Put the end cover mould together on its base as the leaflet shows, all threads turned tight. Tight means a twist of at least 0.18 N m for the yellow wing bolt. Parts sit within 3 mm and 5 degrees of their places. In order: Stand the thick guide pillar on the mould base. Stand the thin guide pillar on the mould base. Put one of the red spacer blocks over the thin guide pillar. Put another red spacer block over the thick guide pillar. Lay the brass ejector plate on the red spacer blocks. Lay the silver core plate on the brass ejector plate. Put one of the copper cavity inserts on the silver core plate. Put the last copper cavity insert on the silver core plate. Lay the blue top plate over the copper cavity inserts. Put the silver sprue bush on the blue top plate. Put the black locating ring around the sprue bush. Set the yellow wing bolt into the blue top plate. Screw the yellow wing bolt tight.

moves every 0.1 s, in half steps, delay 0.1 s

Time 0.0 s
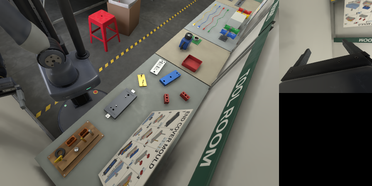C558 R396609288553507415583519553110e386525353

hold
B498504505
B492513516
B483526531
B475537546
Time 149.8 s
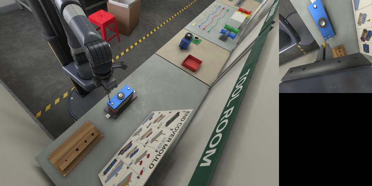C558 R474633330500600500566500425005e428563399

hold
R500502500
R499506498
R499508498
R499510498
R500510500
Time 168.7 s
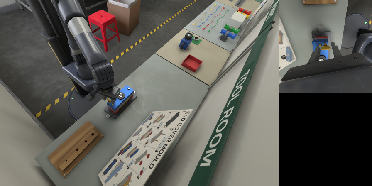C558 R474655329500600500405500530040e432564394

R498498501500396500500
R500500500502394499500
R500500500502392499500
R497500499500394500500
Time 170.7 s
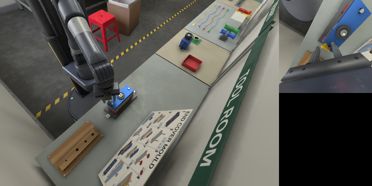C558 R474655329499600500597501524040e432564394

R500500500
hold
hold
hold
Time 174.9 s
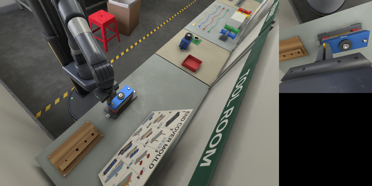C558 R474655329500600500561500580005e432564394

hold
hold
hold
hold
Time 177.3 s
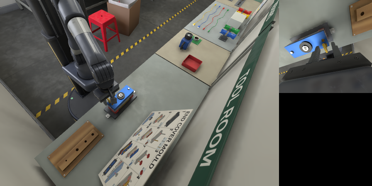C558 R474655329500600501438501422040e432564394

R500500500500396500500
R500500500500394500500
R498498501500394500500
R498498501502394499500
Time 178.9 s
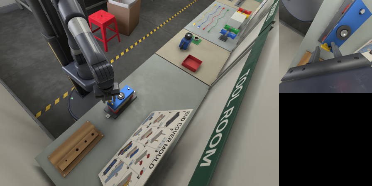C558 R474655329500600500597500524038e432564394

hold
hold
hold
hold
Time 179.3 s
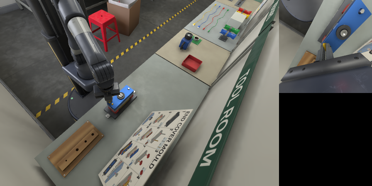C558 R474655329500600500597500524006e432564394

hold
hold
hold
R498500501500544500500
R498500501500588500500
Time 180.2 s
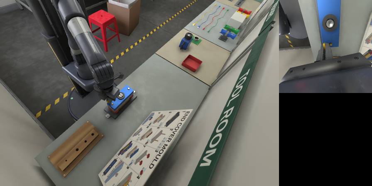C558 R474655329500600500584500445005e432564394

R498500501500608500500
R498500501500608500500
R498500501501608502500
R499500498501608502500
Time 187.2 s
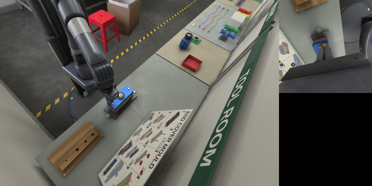C558 R474655329500600500425500566005e432564394

R498498501500538500500
R498500501500496500500
hold
hold
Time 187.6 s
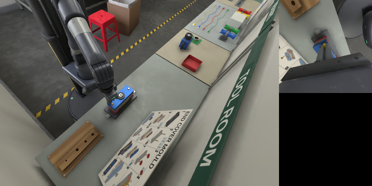C558 R474655329500600500434500575005e432564394

hold
hold
R498500501500506500500
R498500501500514500500
R498500501500518500500
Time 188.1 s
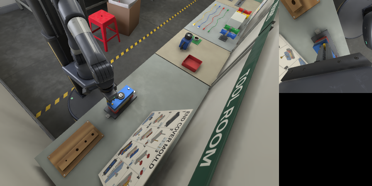C558 R474655329500600500436500577005e432564394

R498500501500520500500
R498500501500516500500
R498500501500512500500
hold
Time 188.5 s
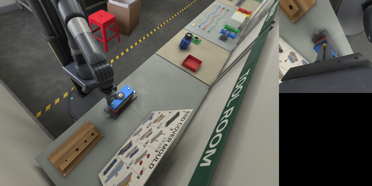C558 R474655329500600500444500583005e432564394

hold
R498500501500504500500
hold
hold
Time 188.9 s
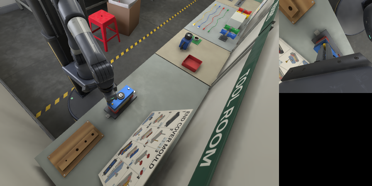C558 R474655329500600500445500584005e432564394

R498500501500502500535
hold
R500498500
hold
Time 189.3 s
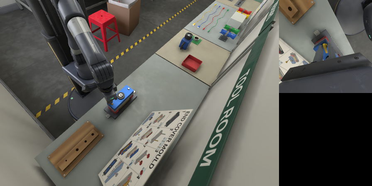C558 R474656329500600500446500584023e431564394

hold
hold
R500490500
R500472500
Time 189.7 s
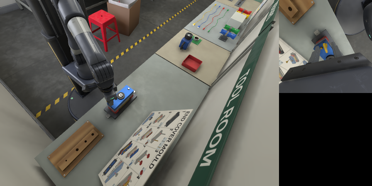C558 R474655329500600500446500584040e432564394

R495448503
R488428507
R478422515
R469426522
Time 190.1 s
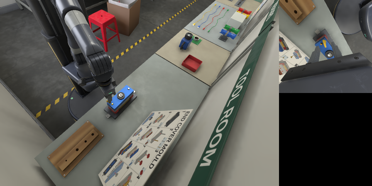C558 R472643330500600500446500584040e429563398

R467438526
R470450524
R476464518
R484476512
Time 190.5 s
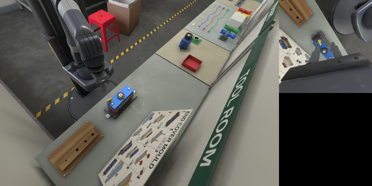C558 R465630336501600500446500584040e422562408

R491486508
R497494502
hold
hold
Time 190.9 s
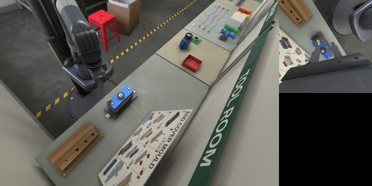C558 R464628337500600500446500584040e422562409

hold
hold
hold
hold
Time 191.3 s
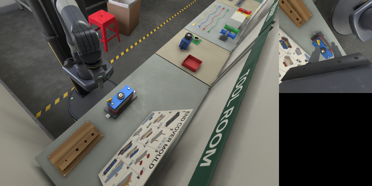C558 R464628337500600500446500584040e422562409

hold
hold
hold
hold
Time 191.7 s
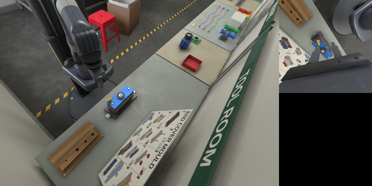C558 R464628337500600500446500584040e422562409

done
